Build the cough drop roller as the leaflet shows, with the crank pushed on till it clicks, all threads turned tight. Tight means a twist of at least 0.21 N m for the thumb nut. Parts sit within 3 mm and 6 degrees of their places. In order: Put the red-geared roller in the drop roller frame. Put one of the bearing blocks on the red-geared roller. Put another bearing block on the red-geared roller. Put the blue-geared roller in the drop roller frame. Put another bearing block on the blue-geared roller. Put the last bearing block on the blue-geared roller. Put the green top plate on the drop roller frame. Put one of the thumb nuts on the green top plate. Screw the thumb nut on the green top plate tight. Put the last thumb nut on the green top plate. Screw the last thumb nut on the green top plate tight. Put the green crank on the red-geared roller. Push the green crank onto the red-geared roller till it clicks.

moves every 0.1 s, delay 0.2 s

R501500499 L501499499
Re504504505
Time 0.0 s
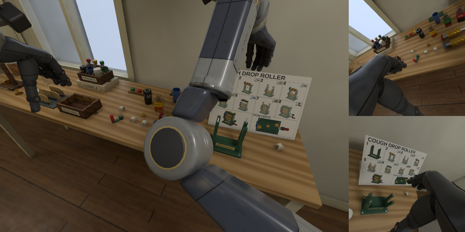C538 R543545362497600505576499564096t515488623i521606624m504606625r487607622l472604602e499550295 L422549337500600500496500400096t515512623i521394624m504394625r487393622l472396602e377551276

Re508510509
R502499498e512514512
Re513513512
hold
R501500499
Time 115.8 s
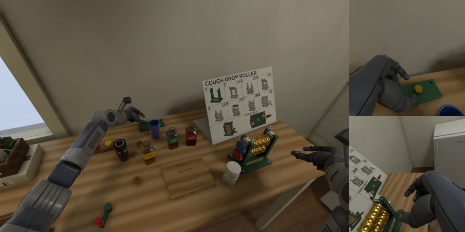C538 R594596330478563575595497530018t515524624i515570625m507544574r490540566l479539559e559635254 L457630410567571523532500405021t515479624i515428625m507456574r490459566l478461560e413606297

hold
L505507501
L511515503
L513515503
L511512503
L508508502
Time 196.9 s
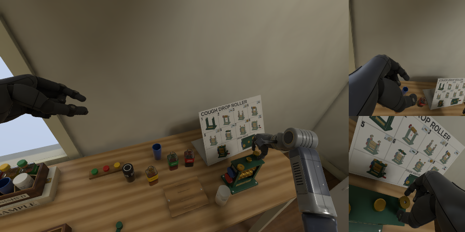C538 R589643365500600500478500597020t515522624i516572626m507543574r490540565l479539560e585621270 L448544319572557538547500412019t515477624i515430626m506456574r490460566l479461559e375575270

R500499499500494500500
hold
hold
hold
hold
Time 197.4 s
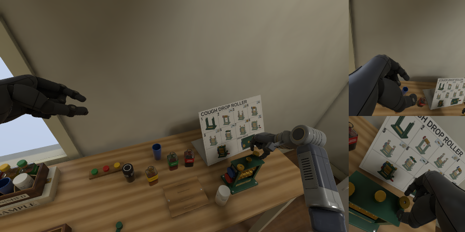C538 R588643366500600500467500594020t515522624i516572626m507543574r490540565l479539560e587619271 L448544319572557538547500412019t515477624i515430626m506456574r490460566l479461559e375575270

R500500500
hold
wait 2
R500500499500505500500t500505500i499495500
R500501499500512500500
R499501498500528500500t500505500i500495500
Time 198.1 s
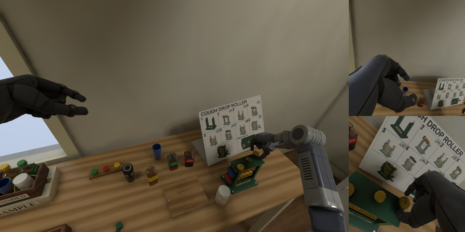C538 R589643366500600500468500595020t515522624i516572626m507543574r490540565l479539560e587619271 L448544319572557538547500412019t515477624i515430626m506456574r490460566l479461559e375575270

R499501498500544500500t500506499i501493499
R499500499500550500500t502519494i503480494m500501498r500500498l500501498
R500499499500551499500t502522493i503477492m500500497r500500497l501500497
R500499499500552499500t503518494i503480493m500500497l501500497e487497518
R500499499500552500500t502516495i503481494m500500497r500500497l501500497
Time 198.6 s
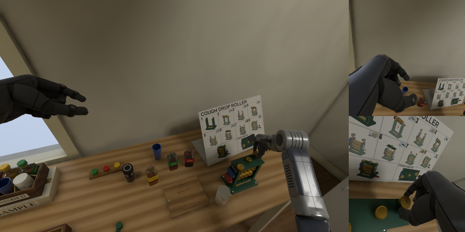C538 R588643366500600500545501589010t515530624i515566625m507544572r490540564l479539558e578625271 L449544319572557538547500412019t515477624i515430626m506456574r490460566l479461559e375575270

R500499499500552500500t502514496i503483495m500500497r500500497
R499499499500552500500t501513496i502485495m500500497l500500498
R499499499499552500500t501512497i501486496m500500497r500500497l500500498
R500498499499551500500t501511497i501487496m500500497l500500498
R500498499499550500500m500500497r499501498l500501498
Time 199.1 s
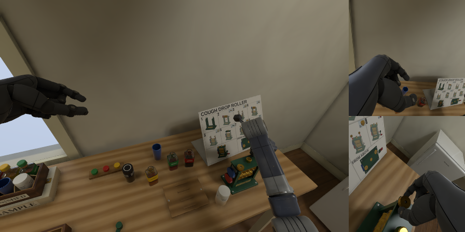C538 R588644366499600501598501521010t515530624i516566625m507543568r491540560l479539555e569617288 L448544319572557538547500412019t515477624i515430626m506456574r490460566l479461559e375575270

R499499498500547500500t502509497i501489497m500500497r499501498
R499498498500530499500t503509498m500501498l500501499
R499498498500511500500r500501499l500501499
Rt503513497i502485496m500501499r500502499
Rt503514496i502484495l500501499
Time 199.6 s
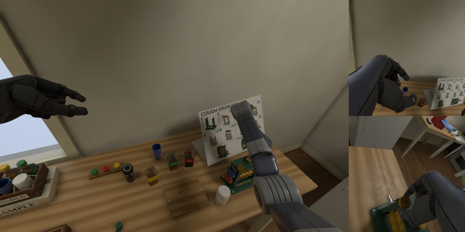C538 R588643366500600500586499448011t514529624i515566625m507544563r490541557l478541552e562603302 L448544319572557538547500412019t515477624i515430626m506456574r490460566l479461559e375575270

Rt502511497i501488497
R499499498500496500500t501504499i500495499r500499500
R499499498500489500500t500499500i500501500l500499501e507509493
R499499498500473501500t500497500i500502500
R500499498500456501500t499496500i500503500m500500501
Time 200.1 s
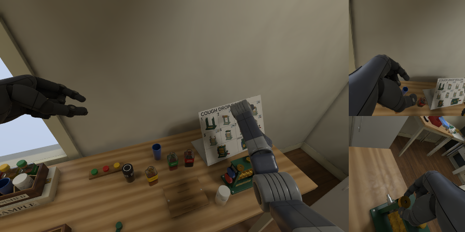C538 R588643366501600500588499452012t515529624i515567626m507545563r490542556l478542551e563605300 L448544319572557538547500412019t515477624i515430626m506456574r490460566l479461559e375575270

R501499498501449501500t499495500i500503500
R501500498501448500500t500497500
R501500499500448500500t500497500m500499501r500500501e518522462
R500500499500448500500m500499505r500499502l501499504
R501500499500448500500m500500506r500499506l501499503
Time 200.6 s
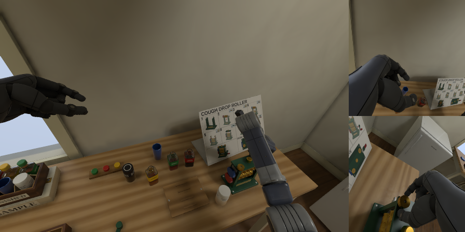C538 R588643366500600500590500544019t514524624i515572626m507545564r490541557l478541552e573621281 L448544319573557538547500412019t515477624i515430626m506456574r490460566l479461559e375575271

R501500498500451500500m500500506r500499504
R501499499501468500500t501499501m499500506r500500503l501499503
R501499499r500500502
Rt501500500r500500502
Rm500500501r500500502l500500502
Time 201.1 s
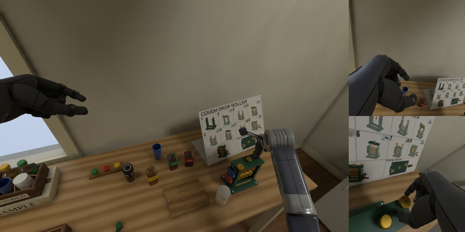C538 R588643366501600500542500591021t514522624i515572626m506544572r490540562l479539556e578625271 L448544319572557538547500412019t515477624i515430626m506456574r490460566l479461559e375575271

Rr500500502
R501500499r500500502
R501501499l500500501
R501501499
hold
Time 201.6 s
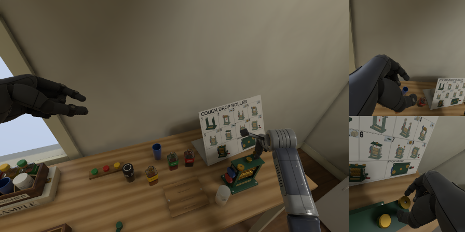C538 R588643366500600500543500590021t515522624i515572626m506543574r490540565l479539559e578625271 L449544319572557538547500412019t515477624i515430626m506456574r490460566l479461559e375575270

hold
Rt500503500i500495499
Rt500504500i500494499
Rt500504500i500495500
Rt500504500i500496500
Rt500504500i500496500
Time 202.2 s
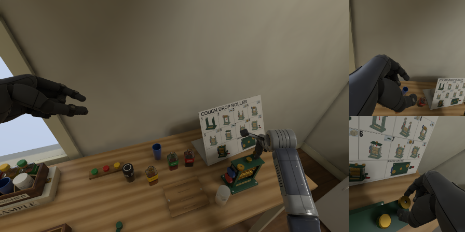C538 R588643366500600500543500590015t515526624i515568625m506543574r490540566l479539559e578625270 L448544319572557538547500412019t515477624i515430626m506456574r490460566l479461559e375575270

Rt500504500i500501500
Rt501507498i501492498
Rt503530488i505469487m500500498r500501498l500501498
Rt507547473i510453471m500500497r500500497l501500497
Rt509552465i512449462m500500497l501501497
Rt509552464i511449462m500500497r500500497l501501497
R501498500500507500500t510551465m500500497r500500497
R502498501500515500500t510548467m500500497r500500497l500500498e500497507
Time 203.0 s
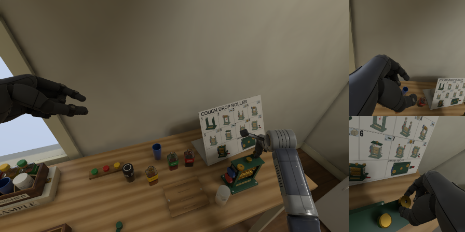C538 R588644365500600500544500590007t514534622i516568624m506544570r490540562l479540555e578625271 L449544319572557538547500412019t515477624i515430626m506456574r490460566l479461559e375575271

R502498502501519500500t510547468i512445462m500500497r500500497l500500498
R502498501501520500500
R503498501500521500500t512547468m500500497r500501498l500501498
R504498501500521499500
R504498500500520499500
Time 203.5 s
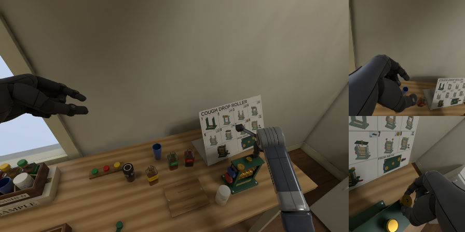C538 R588644366499600500572501569006t510534622i516568624m506544565r491541558l479541552e576624274 L449544319573557538547500412019t515477624i515430626m506456574r490460566l479461559e375575271

R504497500500519500500t515547468m500501498r499501498l500501499
R504497499500513500500
hold
Rt516547468i512445463r500502499
R504497499500502500500
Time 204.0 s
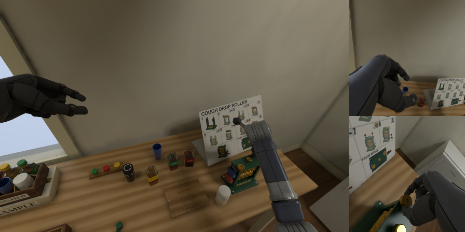C538 R588644365500600500585500553007t509535622i516568624m506545563r490542556l478542551e574622278 L449544319573557538547500412019t515477624i515430626m506456574r490460566l479461559e375575270

hold
hold
R504498499500509499500t516547467
R504498499500516499500
R504498499500519500500
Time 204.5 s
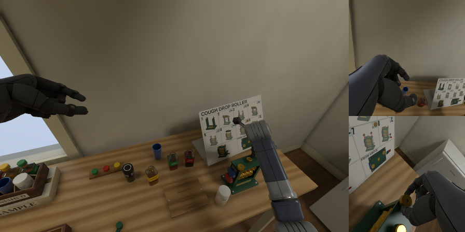C538 R588644366500600500588500548007t511534622i516568624m506545563r490543556l478542551e573622280 L449544319572557538547500412019t515477624i515430626m506456574r490460566l479461559e375575270

R503498499501519500500
R503497499501512500500
R504497499500505500500
hold
hold
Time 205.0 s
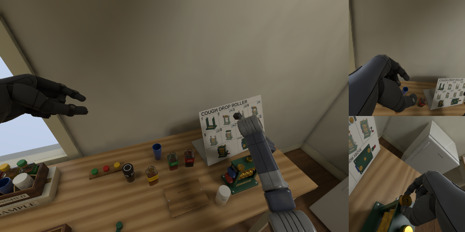C538 R588644366500600500596500527007t511534622i516568624m506545563r490543556l478542551e571619284 L449544319573557538547500412019t515477624i515430626m506456574r490460566l479461559e375575270

Rt513539478i508455476
Rt505514495i502483495
Rt500499500i500501500
Rt500499499i499503500
Rt500499499i499505500
Ri500504500
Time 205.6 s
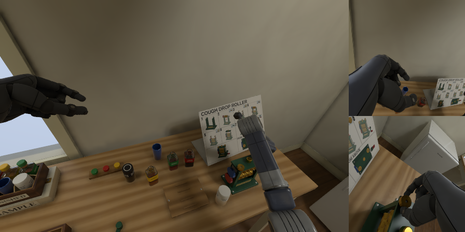C538 R588644366500600500596500527011t511530623i517568624m506545563r490543556l478542551e571619284 L448544319572557538547500412019t515477624i515430626m506456574r490460566l479461559e375575270

Ri500501500
R500500499500495500500t501501500i500498500
R500500499500488500500i500495500
R501500499500472500500i500495500e512509480
R501500498500456500500t501502499
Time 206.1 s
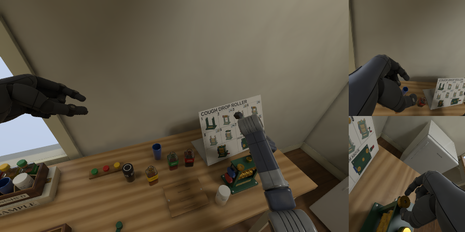C538 R588643366500600500594500534013t511529622i516570624m506545563r490543556l478542551e572620283 L449544319572557538547500412019t515477624i515430626m506456574r490460566l479461559e375575270

R501500498500450501500
R501500498501452501500t500503499
R501499499501470500500t500505498i501498499
Rt500505498i501497499
Rt501506497
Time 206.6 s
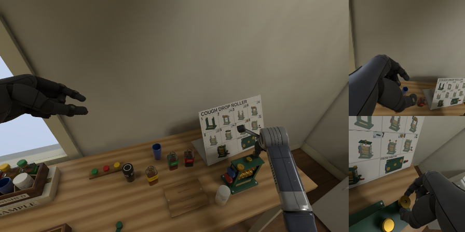C538 R588643366500600500544500590012t512530622i516568624m506545563r490543556l478542551e577625271 L448544319572557538547500412019t515477624i515430626m506456574r490460566l479461559e375575271

Ri500497500
Rt501506498i500496500
Rt501507498
R500499500i500496499
R499499500500499500500
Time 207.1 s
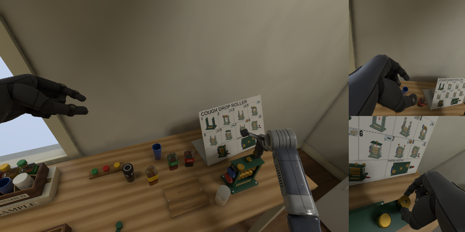C538 R588643366500600500543500590011t511530621i516567624m506545563r490543556l478542551e578625271 L448544319572557538547500412019t515477624i515430626m506456574r490460566l479461559e375575271

Rt502508498
Rt503509498i501496499
hold
Rt506508500i501493499m500499511r500497510l501497508
Rt507526492i504473490m500499509r500497508l501498506
R500499500t510544477i508456474m500500504r500499503l500499503
Rt511549468i507452467m500500497r500500497l500500498
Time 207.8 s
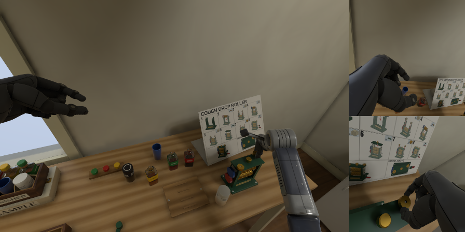C538 R588643366500600500542500591009t512531622i518566624m506543571r490540563l479539557e578625271 L448544319572557538547500412019t515477624i515430626m506456574r490460566l479461559e375575271

R499499500500502500500t511550467i505453467l501501498
R500499500500509500500t513550467i508452467m500500497r500500497l501501498
R501499500500516500500m500500497r500501497l501501498
R501499501500519500500t516548468i509450466m500500497l500500498
R502499501500520500500
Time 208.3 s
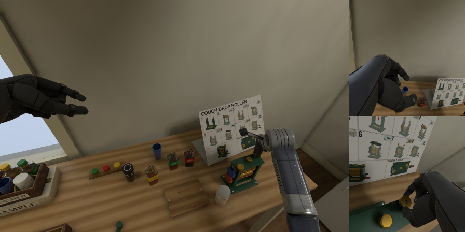C538 R588643366500600500553500585006t506534621i517566624m506544567r490541559l479541554e577625272 L449544319572557538547500412019t515477624i515430626m506456574r490460566l479461559e375575271

R502499500500520500500m500501498r499501498l500501498e498495511
R502499500500520499500
R503498499500520499500t523546468m500501498
R503498499500519500500
R503498499500513500500t527545469i508452468r500501499l500500499
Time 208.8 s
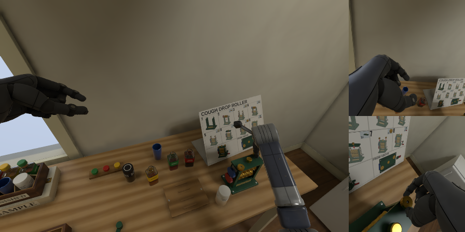C538 R587643366500600500577500563003t500536620i518565623m506544564r490542556l478542551e574623277 L449544319573557538547500412019t515477624i515430626m506456574r490460566l479461559e375575270

Rt529545468
hold
hold
Rt532545467i507453469
hold
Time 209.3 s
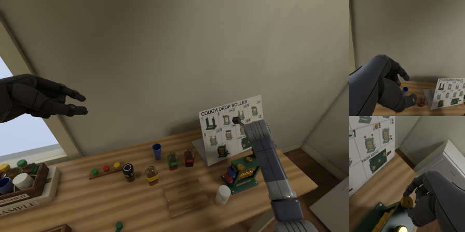C538 R587644367500600501585500552002t498537619i519564623m506545563r490543555l478542550e573622279 L448544319572557538547500412019t515477624i515430626m506456574r490460566l479461559e375575270

hold
Rt531546466i507452468
hold
hold
hold
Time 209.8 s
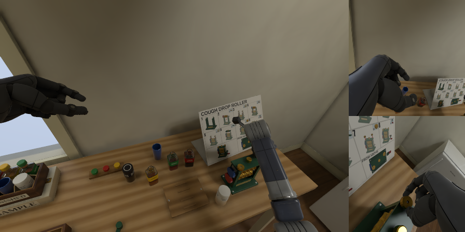C538 R587643366500600500585500552003t500536620i519564623m506545563r490543555l478542550e573622279 L449544319572557538547500412019t515477624i515430626m506456574r490460566l479461559e375575270

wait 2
Rt520527489i501472488
Rt500501500i500499500
Rt500499500i500502500
Rt500499499i499504500
Rt502498499i500504500
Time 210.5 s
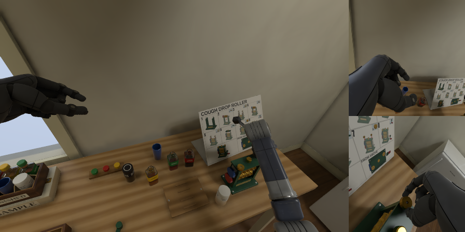C538 R588643367500600500586500552007t499533621i520565623m506545563r490543555l478542550e573622279 L449544319572557538547500412019t515477624i515430626m506456574r490460566l479461559e375575270

R501499498t502498499i500503500
Rt501498500
Ri500499500
R500500499500497500500i499496500
R500500499500493500500t505494502i498498500m500499504r500499502l500499501
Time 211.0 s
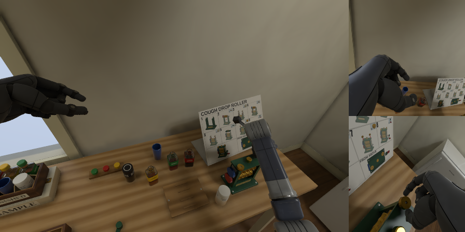C538 R588643366500600500586500552011t500530620i520569623m506545563r490543555l478542550e573622280 L448544319572557538547500412019t515477624i515430626m506456574r490460566l479461559e375575270

R500500498500485500500t507492503i498499501m500499505
R500499498500475500500l500499501
R501499498500469500500m500500502r500500502l501500501
R501499499500467500500i499499500l501500501e512502485
R501500499500474500500t501500500i499500500m500500501r500500502l501500502
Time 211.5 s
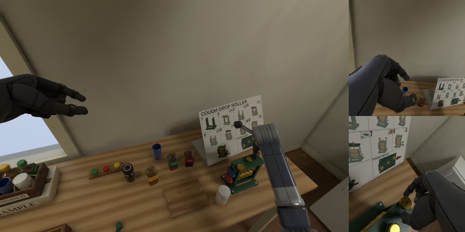C538 R588643366500600500557500582018t507523623i517567625m506544568r490542558l478541552e576624274 L448544319572557538547500412019t515477624i515430626m506456574r490460566l479461559e375575270

R501500499501488500500t504500501i499502501m500500503r500498503
R500500499t506500501i499503501m500500505r500498504l500499505
Ri499503500r500498504
Rt504500501i499502500r500500502l500500503
R501499498m500500502r500500502l500500502
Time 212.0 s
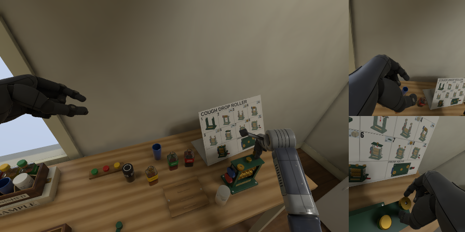C538 R588643366500600500542500591020t513522624i516570625m506544572r490539563l478540557e578624271 L449544319572557538547500412019t515477624i515430626m506456574r490460566l479461559e375575270

R502499497i499501500r500500502
Rr500500502
Rl501500501
Rr500501501
hold
hold
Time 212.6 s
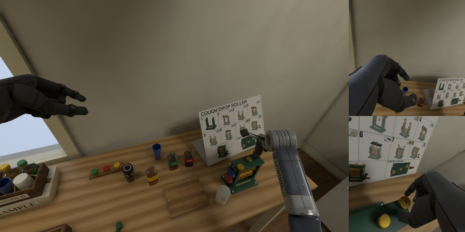C538 R588643366500600500543500590020t515522625i515572625m506543574r490540566l479540559e578625270 L449544319572557538547500412019t515477624i515430626m506456574r490460566l479461559e375575270

Rt500506500i500496500
hold
Rt500505500i500496500
Rt500505500i500496500
Rt501500500i500496500
Rt500499500i500498500
Rt502523492i503479493m500500499r500500499l500500499
Rt505544479i507461480m500500497r500500497l500500497
Rt505541480i507463481
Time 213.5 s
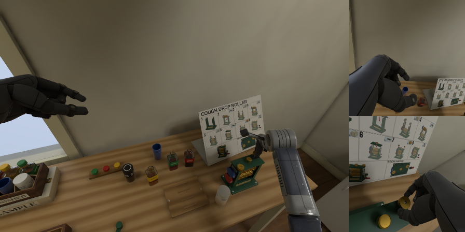C538 R588643366500600500543500590010t514529624i515565625m506543573r490540566l479540559e578625270 L448544319572557538547500412019t515477624i515430626m506456574r490460566l479461559e375575270

Rt505533486i505470487m500500497r500500497
R501499499500504500500t505531487i504471487m500500497r500500497l501501498
R500499499500510500500m500500497l501501498
R499499499500515500500i503471487m500500497r500500497l500501498
R499499500500517500500t507537483i503465483m500500497l500500498
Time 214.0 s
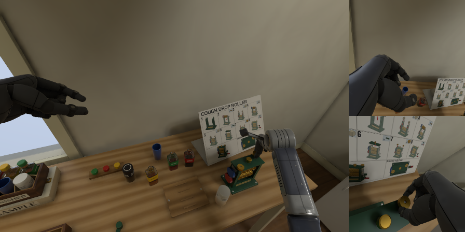C538 R589643366500600500549500587009t514530624i519565625m506544569r490540561l479540555e577625271 L448544319572557538547500412019t515477624i515430626m506456574r490460566l479461559e375575271

R499499500500517500500t509539480i504463480m500500497r500501497l500500498
R500499499500517500500t512544476i506459476m500500497l500500498
R501499499500513500500t516548471i509455471r500501498l500501498
Rt519552465i510452466m500501498
R502498498500502500500t521553463i510451464r499501499l500501499
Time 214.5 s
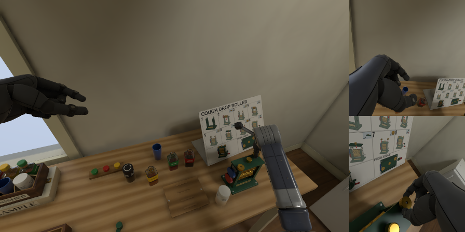C538 R588643366500600501573499569007t505532623i517564624m506544564r490541557l478541552e575624275 L449544319573557538547500412019t515477624i515430626m506456574r490460566l479461559e375575270

R502498498m500501499
Rr500501499
Rt526550464i509448464r500501499
hold
hold
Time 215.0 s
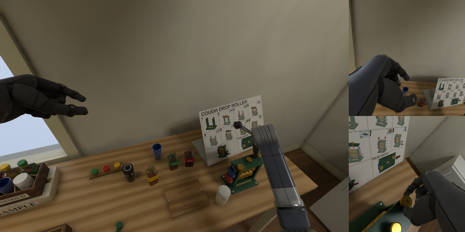C538 R588644366500600500573500568007t507534622i518566624m506545563r490542556l478542551e575624275 L449544319572557538547500412019t515477624i515430626m506456574r490460566l479461559e375575270

hold
R502498501500501500500i509447463
hold
hold
hold
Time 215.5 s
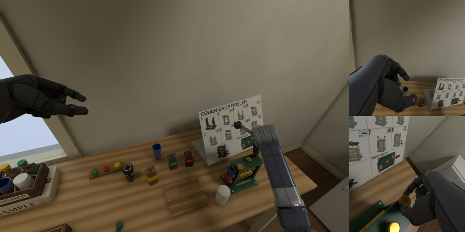C538 R588644366500600500573500569008t512533623i518567624m506545563r490543556l478542551e575624275 L449544319573557538547500412019t515477624i515430626m506456574r490460566l479461559e375575271

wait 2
R501498501500508500500
R500498500500516500500
R500498500501518500500
R503500496499518500500
R496499491499511501500t501508489
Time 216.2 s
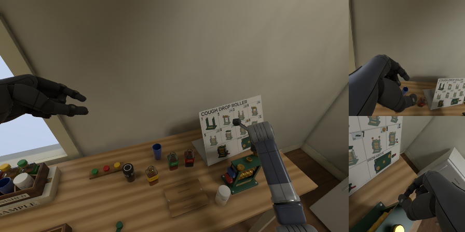C538 R589643367501600501584499555000t532575597i518556621m506545563r490543556l478542551e573622277 L448544319572558538547499412019t515477624i515430626m506456574r490460566l479461559e375575269

hold
hold
Rt499503496
Rt495487515i504477486m500499508r500498507l501498505
R492495488t487447534i497518506
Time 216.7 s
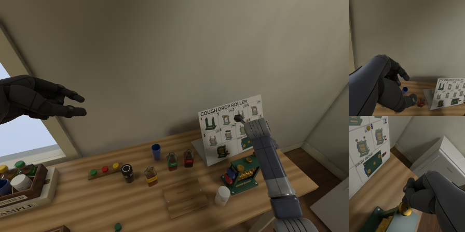C538 R589643366500600502589499546000t533581589i518551620m506545563r490543556l478542551e572621278 L448544318572558538547500412019t515477624i515430626m506456574r490460566l479461559e374575268

R492491488t487446532i495532506
R495489490t488457520i495533503l500499503
R498490496t490475505i497518500m500500502r500500502
R500496501t494489501i501496499m500500504r500500502l500499502
R502500503t497495501i502488500r500500502l500500502
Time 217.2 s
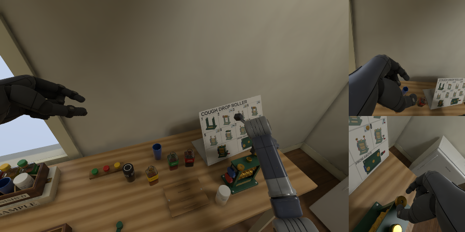C538 R588638366500600501589500546026t517524624i513585626m506544572r490540564l478539558e573621282 L449544319573557538547500412019t515477624i515430626m506456574r490460566l479461559e375575271

Rr500500502
hold
Ri500498500
hold
hold
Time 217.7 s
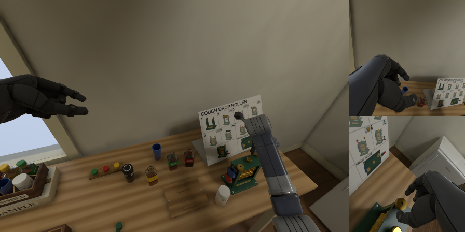C538 R588639366500600500588500547023t515521625i515573626m507544574r490540566l478539559e573620281 L448544319572557538547500412019t515477624i515430626m506456574r490460566l479461559e375575270

hold
R500500501
hold
hold
hold
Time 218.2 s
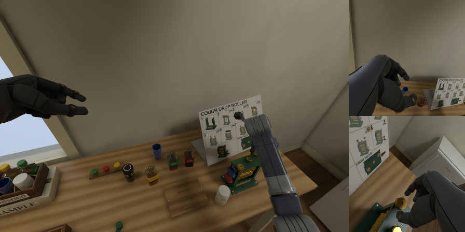C538 R588639366500600500588500547022t515521625i515573626m507544574r490540566l478539559e573620282 L449544319572557538547500412019t515477624i515430626m506456574r490460566l479461559e375575270

R501500498t500499500i500501500
R501500499
R501496499
R500489499e505494505
R500485499
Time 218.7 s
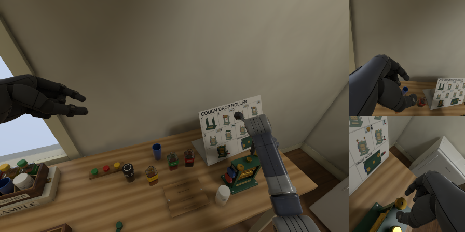C538 R588638366500600500588500547024t515520625i515574626m507544574r490540566l478539559e573620282 L448544319572557538547500412019t515477624i515430626m506456574r490460566l479461559e375575270

R500486499
R500490499
hold
hold
hold
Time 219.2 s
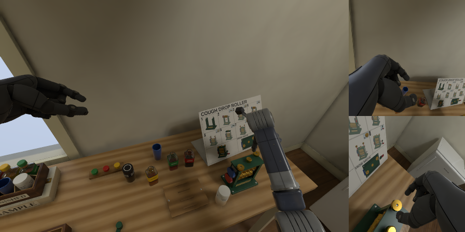C538 R588633366500600500588500547024t515520625i515574626m507544575r490540566l478539559e575618284 L448544319572557538547500412019t515477624i515430626m506456574r490460566l479461559e375575270

Rt500499500i500501500
Rt500493501i501509501m499501511
Rt500481501i504520501m498510532
Rt500473499i507527499m498538546
Rt500476497i506522497m501559536
Ri505512498m502550517
Rm502528502
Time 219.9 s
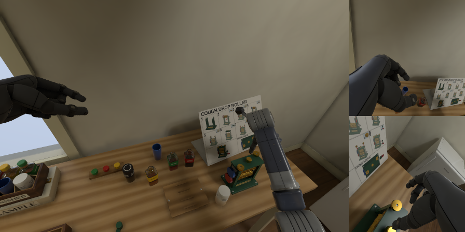C538 R588633366500600500588500547081t515494625i521601625m504579623r490540566l478539559e575618284 L448544319572557538547500412019t515477624i515430626m506456574r490460566l479461559e375575270

hold
hold
hold
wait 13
R487500493500493500500t500509501i500496500m500495500
R472501488500485501500t500517501i500488500m500487500
